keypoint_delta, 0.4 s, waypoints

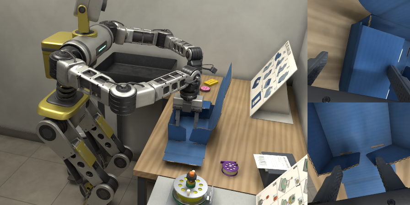R 148 683 1098, 1 100 0, 98 -1 -22, 59. L 213 687 1302, 10 93 -36, -20 -34 -92, 104. Base. Camera 775, 1 47 88, 100 -3 0

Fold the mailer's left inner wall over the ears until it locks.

R499509500493499501502500499 L473512470552528569534473480 B500500500
